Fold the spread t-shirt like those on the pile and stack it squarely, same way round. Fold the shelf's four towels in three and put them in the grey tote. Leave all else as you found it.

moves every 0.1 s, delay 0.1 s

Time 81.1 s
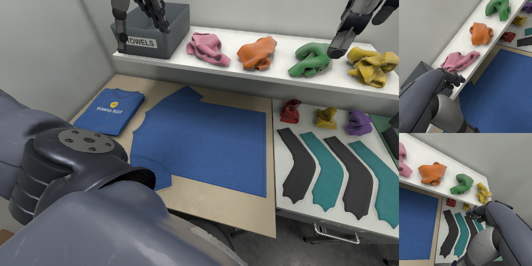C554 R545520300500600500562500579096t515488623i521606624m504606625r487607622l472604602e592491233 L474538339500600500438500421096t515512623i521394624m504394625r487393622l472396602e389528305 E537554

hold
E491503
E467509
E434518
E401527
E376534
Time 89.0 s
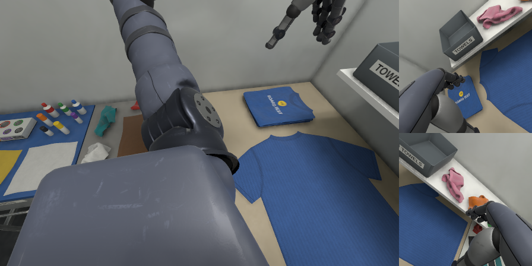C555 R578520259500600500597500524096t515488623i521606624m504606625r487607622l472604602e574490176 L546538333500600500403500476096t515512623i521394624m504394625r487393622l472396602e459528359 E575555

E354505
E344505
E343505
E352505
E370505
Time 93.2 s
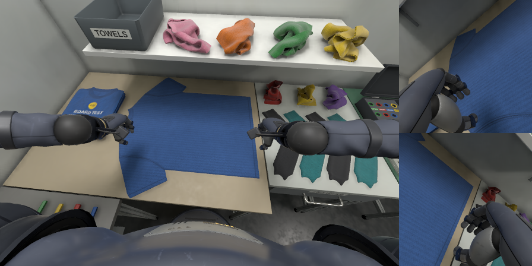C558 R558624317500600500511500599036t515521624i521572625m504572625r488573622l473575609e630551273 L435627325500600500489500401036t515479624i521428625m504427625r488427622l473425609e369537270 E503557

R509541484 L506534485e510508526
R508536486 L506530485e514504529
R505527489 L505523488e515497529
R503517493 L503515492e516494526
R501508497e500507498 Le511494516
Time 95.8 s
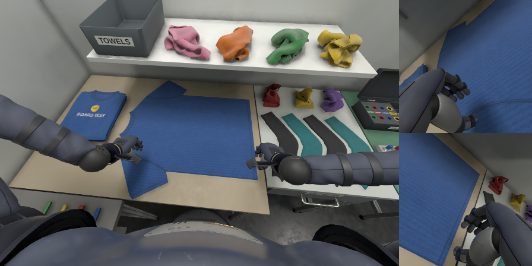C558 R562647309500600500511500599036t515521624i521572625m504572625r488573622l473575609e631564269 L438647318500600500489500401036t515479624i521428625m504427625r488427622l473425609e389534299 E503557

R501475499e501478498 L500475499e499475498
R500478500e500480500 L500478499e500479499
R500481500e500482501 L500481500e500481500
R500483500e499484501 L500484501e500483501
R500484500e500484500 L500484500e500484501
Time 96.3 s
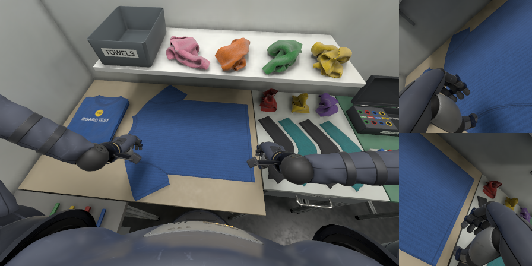C558 R562645309500600500511500599036t515521624i521572625m504572625r488573622l473575609e632564269 L438645318500600500489500401036t515479624i521428625m504427625r488427622l473425609e389533298 E503557

R500482500e499483500 L500482500e500482500
R500483500e499483501 L500482500e500483500
R500485499e499484502 L500485499e500485502
R500491500e498487502 L499491500e501491503
R500497500
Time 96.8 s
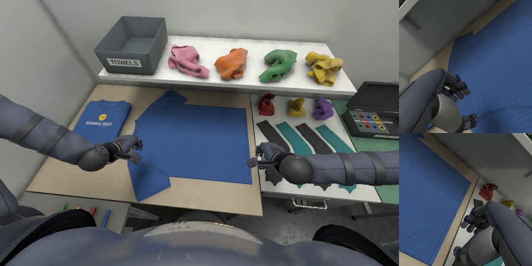C558 R562646309500600500511500599036t515521624i521572625m504572625r488573622l473575609e631564269 L438646317500600500489500401036t515479624i521428625m504427625r488427622l473425609e389534298 E503557

L500500500
hold
hold
hold
hold
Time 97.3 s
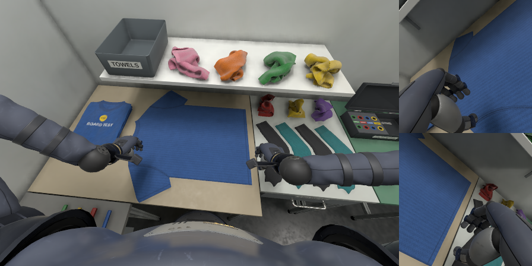C558 R562647309500600500511500599036t515521624i521572625m504572625r488573622l473575609e631564269 L438647317500600500489500401036t515479624i521428625m504427625r488427622l473425609e389534299 E503557

L497500500
L493500501501499501500
L489500501501499502500e490502490
L484500500501498502500e485503484
L480500498501498503500e481504479
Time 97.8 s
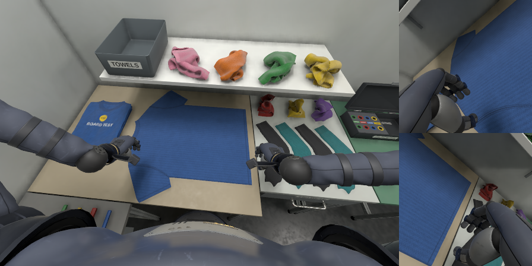C558 R562647309500600500511500599036t515521624i521572625m504572625r488573622l473575609e631564269 L435647318498600501490501401036t515479624i521428625m504427625r488427622l473425609e386534296 E503557

L477501497501498503500e479507474
L475503496501497503500e478509471
L473504494501497504500e477510467
L473506491501497504500e477514463
L475508487501497504500e476517458
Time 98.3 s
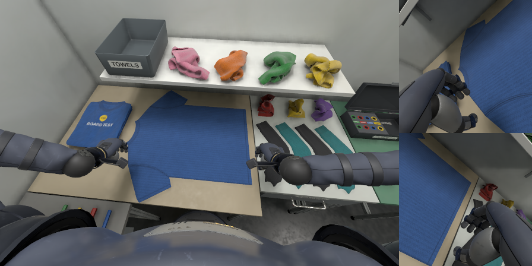C558 R562647309500600500511500599036t515521624i521572625m504572625r488573622l473575609e631564269 L423648316493600503494502400036t515479624i521428625m504427625r488427622l473425609e375538282 E503557

L477510484500498503500e479521454
L480512482499498503500e482523453
L484515480499498502500e487527452
L490518479499498501500e491532451
L497520479498499500500e496536451
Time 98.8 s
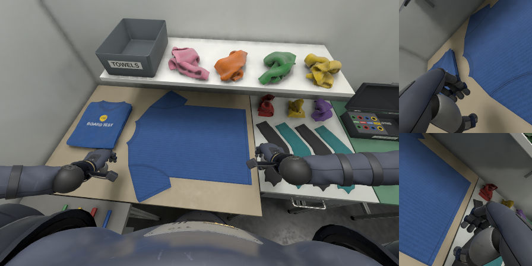C558 R562647309500600500511500599036t515521624i521572625m504572625r488573622l473575609e631564269 L410656307487599501499501400036t515479624i521428625m504427625r488427622l473425609e364550258 E503557

L503520478e501538454
L510521479499500499500e505539456
L516521481499501498500e510540459
L521520484499502497500e514539462
L525518486499502496500e517537466
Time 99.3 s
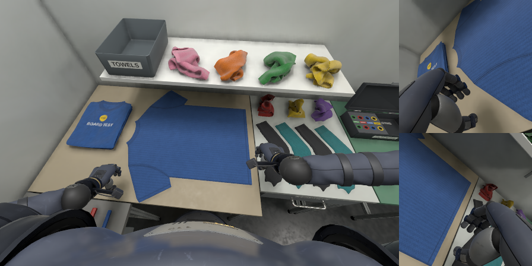C558 R562647309500600500511500599036t515521624i521572625m504572625r488573622l473575609e631564269 L415667296489599499498499400036t515479624i521428625m504427625r488427622l473425609e365571233 E503557

L528517488499503496500e519536471
L529514491500503496500e520533475
L529512494501503496500e521530479
L529509496501503497500e520527483
L526507497501503497500e519523487
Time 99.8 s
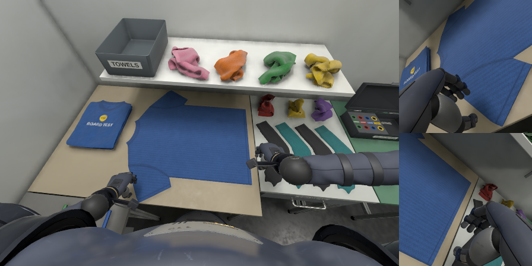C558 R562647309500600500511500599036t515521624i521572625m504572625r488573622l473575609e631564269 L430675290496600499493499400036t515479624i521428625m504427625r488427622l473425609e375589218 E503557

L522505499501502497500e516518490
L518504499500502498500e513514493
L513502500500502498500e510510495
L508501500e506505497
Le502502499
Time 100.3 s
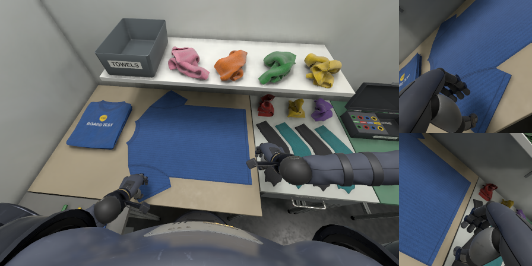C558 R562647309500600500511500599036t515521624i521572625m504572625r488573622l473575609e631564269 L440677290500600500489500401036t515479624i521428625m504427625r488427622l473425609e383599213 E503557

hold
hold
hold
R500507500 L500502500
R500515499 L500505500
R501525497 L500509500
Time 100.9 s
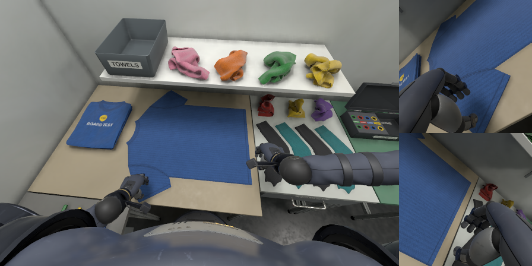C558 R562648309500600500511500599036t515521624i521572625m504572625r488573622l473575609e631565270 L441677290500600500489500401036t515479624i521428625m504427625r488427622l473425609e384600212 E503557

R501534497e495523499 L500511500
R501542496e492527501 L499514500
R502547495e489526505 L499516501
R502549495 L500516501
R501548495500501500500 L499516500
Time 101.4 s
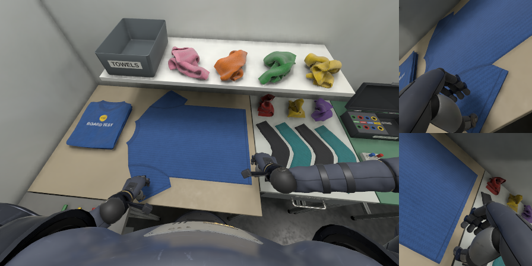C558 R562665307500600500511500599036t515521624i521572625m504572625r488573622l473575609e627576271 L440683290500600500489500401036t515479624i521428625m504427625r488427622l473425609e387603212 E503557

R501544496 L499515500
R501538496e486521505 L500513500
R501528497 L500509500
R501519498 L499506500
R500509500 L500503500
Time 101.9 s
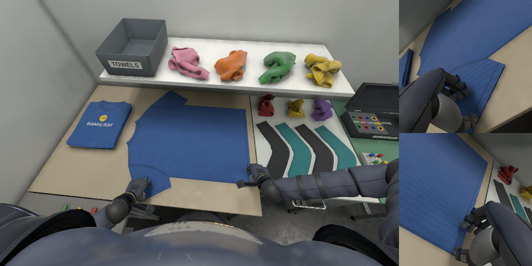C558 R563690305500600500512500599036t515521624i521572625m504572625r488573622l473575609e621588273 L440691290500600500489500401036t515479624i521428625m504427625r488427622l473425609e390606212 E503557

hold
hold
hold
hold
R500503500 L500503500
R500506500 L500505500
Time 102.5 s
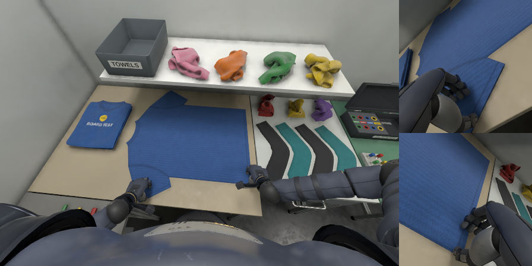C558 R563692305500600500512500599036t515521624i521572625m504572625r488573622l473575609e620590273 L440692290500600500489500401036t515479624i521428625m504427625r488427622l473425609e390606212 E503557

L500504500
hold
hold
R500502500 L500502500
R500503500 L500503500
hold
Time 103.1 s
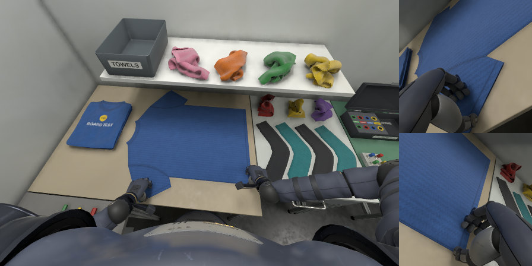C558 R563694305500600500512500599036t515521624i521572625m504572625r488573622l473575609e619591273 L440694290500600500489500401036t515479624i521428625m504428625r488427622l473425609e391607212 E503557

Rm500501500
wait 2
R500501501t500504500i500495500m500496500r500495500l500496500 L500502501t500495500i500505500m500504500r500505500l500504500
R500501502 L500502502
R501501503t500504500i500495500r500495500l500495500 L500503503i500505500m500504500r500505500l500504500
R501501503t500504500i500495500m500496501r500495500l500495500 L500503503t500496500i500505500m500504500r500505500l500505500
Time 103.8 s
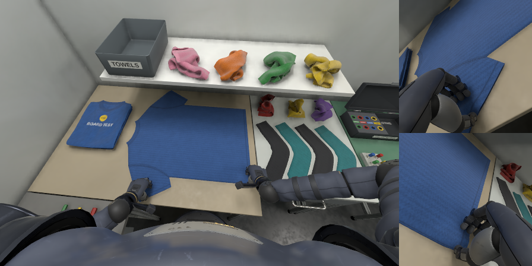C558 R563694306500600500512500599029t515525624i521569625m504568625r488569622l473571609e619591273 L440694291500600500489500401029t515476624i521432625m504431625r488432622l473428609e391607212 E503557

R500501502t500504500i500495500m500496501r500495500l500495500 L500502503t500496500i500505500m500504500r500505500l500505500
R500501503i500495500m500496501r500495500l500495500 L500503503i500505500m500504500r500505500l500505500
R500502503t500504500i500494500m500495500r500495500l500495500 L500503503t500496500i500505500m500504500r500505500l500505500
R500502503t500504500i500494500m500495500r500495500l500495500 L500502502t500496500i500505500m500504500r500505500l500506500
R501501503t500504500i500495500m500495500r500495500l500495500 L499503503t501495500i500505500m500504501r500505500l500506500
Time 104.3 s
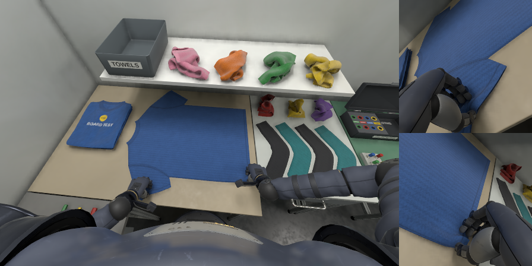C558 R563694307500600501512499599019t515529624i521562626m504562625r488563622l472565609e619591274 L441694292500600500489500401020t514473624i521438625m504437625r488438622l472434609e391608214 E503557

R501501503t500504500i500494500m500496500r500494500l500495500 L499503503t501495500i500506500m500504501r500505500l500506500
R501502503t499504500i500494500m500496500r500494500l500494500 L500503503t500495500i500505500m500504500r500505500l500506500
Rt499505500i500494500m500496500r500494500l500494500 L500503503t500495500i500506500m500505500r500505500l500506500
R500501501t500505500i500493499m500496500r500494500l500494500 Lt500495500i500506500m500505500r500505500l500506500
Rt500505500i500493499m500496501r500494500l500494500 Lt500495500i500506499m500504500r500505500l500506500
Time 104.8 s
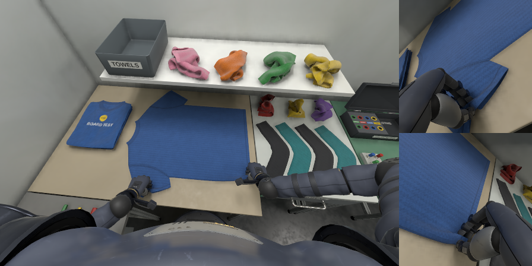C558 R563694309500600500512500599005t515534625i521554626m504555625r488553622l472555609e619591274 L441694294500600500489500401005t515466624i521446626m504444625r488446622l472445610e391609215 E503557

Rt500507499i500493498m500495500r500495500l500494500 Lt500495500i500506498m500505500r500506500l501506500
R501502500t500508499m500495500 Lt500494500m500505500
R501502500t500503499m500494500 Lt501499500m500505500
Rt502518495i499492497m500496498 Lt501496499i500502500m500501500
Rt504531487i498486493m501492495 Lt502482494i499508497m500504497
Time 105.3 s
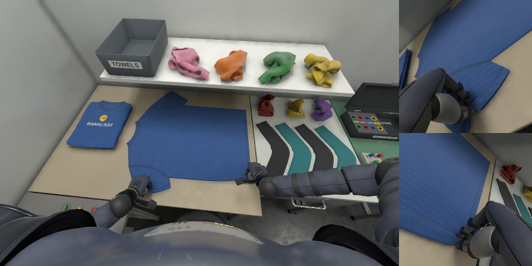C558 R563694309500600500512500599001t514533626i521548625m504550626r488547622l472549610e619590275 L441694294500600500489500401000t514464625i521449625m504450626r488453622l473451610e391609215 E503557

Rt505542480i497481490m501490494 Lt504470487i498515493m501507495
Lt505461480i498520490m501510494
Lt505463481
Li496520491
hold
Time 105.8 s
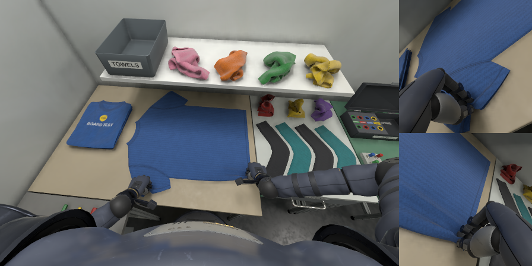C558 R563694309500600500512500599000t514536625i522550626m504550626r488547622l472549609e619590275 L441694294500600500489500401000t514461625i522449626m505450625r488453622l473452610e391609215 E503557

Li498521490
Lt505463481
R501499501499500500500 L499495501m500510495
R501494502498500500500e501493504 L499482503498500500500
R500491503497500500500 L500473506497500501500
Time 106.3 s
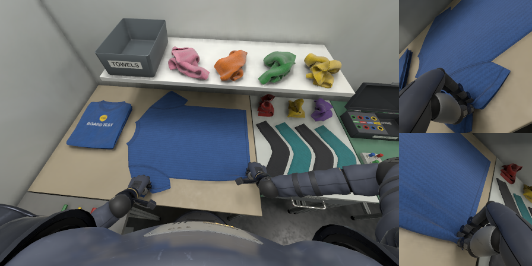C558 R564693309500600499512501599000t513539625i522550625m504550626r488547622l472549609e619590274 L441692294500600499489499401000t514461625i521448626m505449625r488453622l473452610e391608215 E503557

R500490503497500500500 L501472508497500501500e484490517
R500491503496500500500 L501473511497500500500e485492519
R501492505496500501500 L501474514496500500500
R501492506497500501500 L502475516496500500500
R501492508497500500500 L503476519497500500500
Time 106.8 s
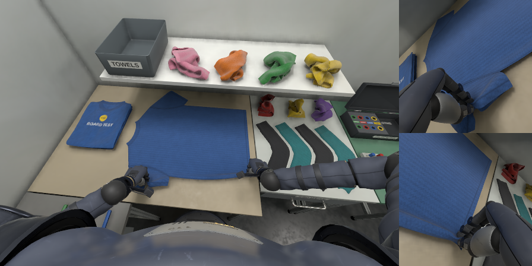C558 R564689310499600493512507599000t513539625i522550625m504550626r488547622l472549609e620585276 L441679299499600494489494401000t514461625i521448626m505449625r488453622l473452610e383604223 E503557

R501493508497500500500 L502478522497500501500
R501493509497500500500 L502479524496500501500
R501494510496500500500 L503481526496500500500
R501494511496500500500 L503482529497500500500
R501495511497500500500 L503484531497500500500
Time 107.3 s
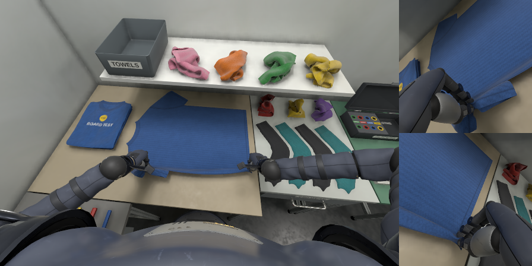C558 R564684315499599487512513598000t513539625i522550625m504550626r488547622l472549609e621581279 L443666312499599486489486402000t514461625i521448626m505449625r488453622l473452610e382606236 E503557

R501495511497500500500e497491509 L503486532497500500500
R501495512497500501500 L503488533497500500500
R502496513497500501500 L503490534497500500500
R501498509497500500500 L503494525498500501500
R500499504 L502497511
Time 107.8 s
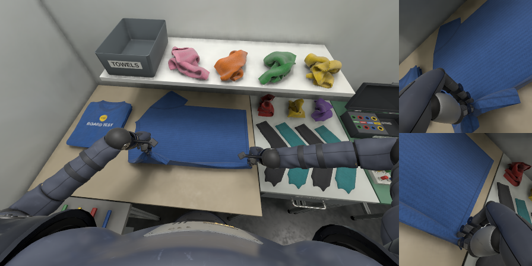C558 R565682321498598481512519597000t513539625i522550625m504550626r488547622l472549609e620577283 L445659329498598481489481403000t514461625i521448626m505449625r488453622l473452610e388610253 E503557

hold
hold
hold
hold
hold
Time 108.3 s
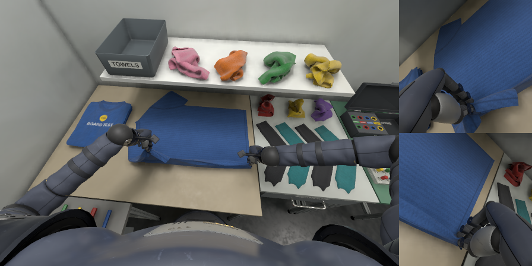C558 R565682322498598480512520597000t513539625i522550625m504550626r488547622l472549609e619576284 L445659330498598481489481403000t514461625i521448626m505449625r488453622l473452610e389611256 E503557

hold
hold
hold
hold
hold
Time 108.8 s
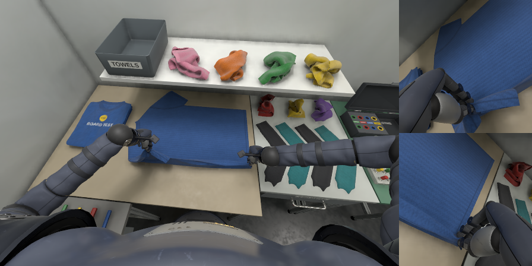C558 R565682322498598480512520597000t513539625i522550625m504550626r488547622l472549609e619576284 L445659330498598481489481403000t514461625i521448626m505449625r488453622l473452610e389611256 E503557

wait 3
R501499506499500500500 L501499515499500500500
R502498511498500501500 L503497530498500500500
R501499514497500501500 L504498537
R502500515496500500500 L504501537499500500500
R501500513496499500500e495499506 L503503535499500500500
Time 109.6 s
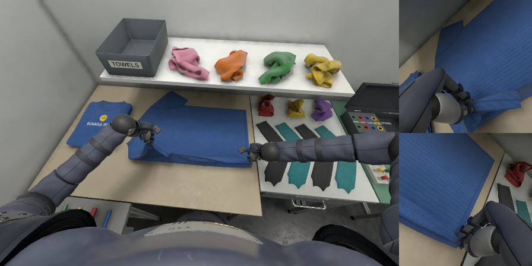C558 R566682325497597478512523597000t513539625i522550625m504550626r488547622l472549609e618575285 L446658340498598479489479403000t514461625i521448626m505449625r488453622l473452610e394613264 E503557

R501500512497500500500e496502503 L503504533499500500500
R501501511497500500500 L503506532499500500500
R501502512497500500500 L503509532
R501503512497500501500 L503512531499500501500
R501504512497500501500 L503514530
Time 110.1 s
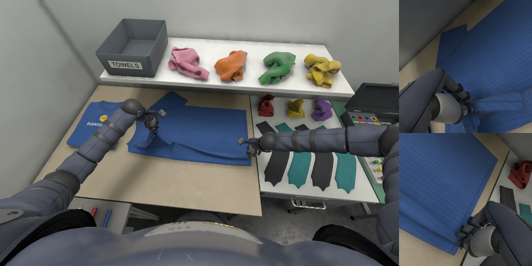C558 R566682332497596471511529595000t513539625i522550625m504550626r488547622l472549609e615575289 L448661359498597476489476404000t514461625i521448626m505449625r488453622l473452610e404614278 E503557

R501505510497500500500 L503515528499500500500
R501505509497500500500 L503517525
R501505508497500500500 L502518522
R502506507497500500500 L502520520499500501500
R501507506497500500500 L501522518
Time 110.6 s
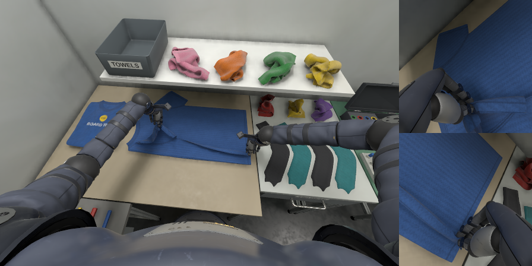C558 R567685337496594465511535593000t513539625i522550625m504550626r488547622l472549609e611575293 L449670373497597474489474404000t514461625i521448626m505449625r488453622l473452610e415612289 E503557

R501507506497500500500 L501523516499499500500
R500507505497500500500 L501524513
R500507504497500501500 L501525510499500500500
R500508503497500501500e494508502 L500526506
R500507502497500500500e495510500 L500524503
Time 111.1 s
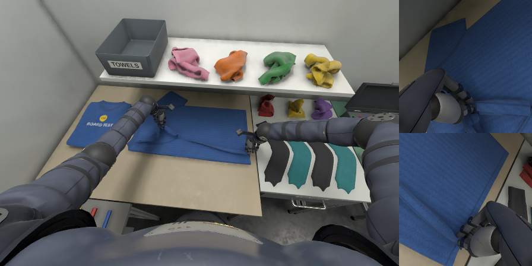C558 R567689340496591460511540591000t513539625i522550625m504550626r488547622l472549609e606577296 L450683381497596471489471405000t514461625i521448626m505449625r488453622l473452610e427610298 E503557

R500505500498500500500 L500515501500500501500
L500505501
hold
hold
hold
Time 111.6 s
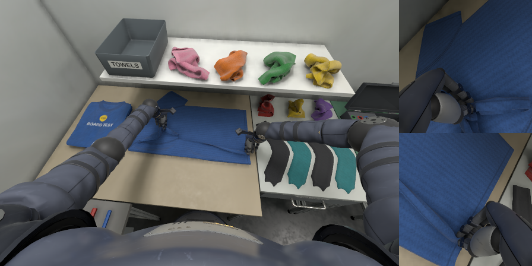C558 R567691340495590457510543590000t513539625i522550625m504550626r488547622l472549609e605580295 L450690382497596471489470405000t514461625i521448626m505449625r488453622l473452610e433608301 E503557

hold
hold
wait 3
L499500495
L499500490
L499500488
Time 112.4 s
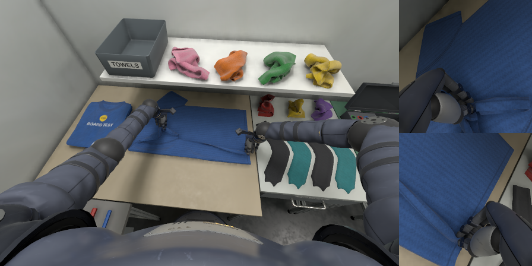C558 R567691340495590457510543590000t513539625i522550625m504550626r488547622l472549609e605580295 L450690382497596471490471405000t514461625i521448626m505449625r488453622l473452610e432609300 E503557

L499500489
L499501493
hold
L501500500
hold
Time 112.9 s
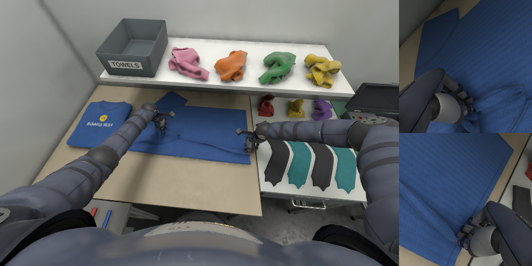C558 R567691340495590457510543590000t513539625i522550625m504550626r488547622l472549609e605580296 L450690377496596471490471405000t514461625i521448626m505449625r488453622l473452610e428612295 E503557

hold
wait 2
Rt506532484i497482492m500492495r500502500l500503500 Lt505468484i498518492m499508496r500498500l499497500
Rt503512494i499500499m500505498r500507500l498511501 Lt502488494i500499499m499495499r500493500l498491501
Rt502488500i500518501m500517500r499523500l499523501 Lt501512500i500484500m499486500r499477501l497477501
Rt502479500i500523501m501522501r499525500l500523500 Lt500522500i499480500m501481500r499475500l500475500
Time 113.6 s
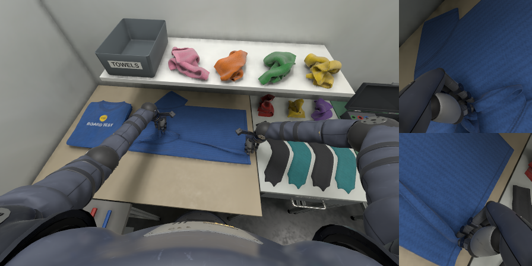C558 R567691340495590457510543590000t513539625i522550625m503552625r488549622l472552610e605580295 L450690377496596471490471405000t515459624i523448626m503449625r488451622l472449610e428612295 E503557

Rt502476500i499523499m501518500r500519500 Lt501527501i498481499m501485500r500480500l502482499
Rt500486500m500511499r501509499l502507499 Lt500515500i499488499m500488500r501491499
Rt500496500i500505499m500504499l501504499 Lt500504500i500495499l501497499
Rt500501500
hold
